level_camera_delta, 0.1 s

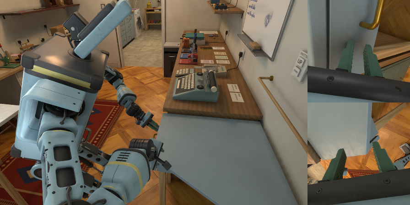R 0 629 524, 28 81 51, -39 58 -72, 50. L -5 786 891, 77 57 -28, -54 82 19, 19. Base. Camera 1459, -2 55 84, 100 4 0

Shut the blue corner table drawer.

R500500500 L502501500500500500500 B500500500
